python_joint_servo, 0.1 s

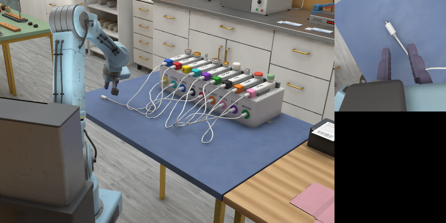R joints -24 22 -28 110 45 45 -98, 581 90 78, 38 37 -85, 70 -72 0, 27. Torso joints 344. Camera -834 -489 706, 88 20 -44, 24 -97 2
arm.servo_j([-0.420, 0.388, -0.482, 1.925, 0.783, 0.789, -1.708])
arm.gripper.move(0.027)
torso.move(0.344)

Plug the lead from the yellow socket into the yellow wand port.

arm.servo_j([-0.403, 0.440, -0.435, 1.876, 0.789, 0.815, -1.764])
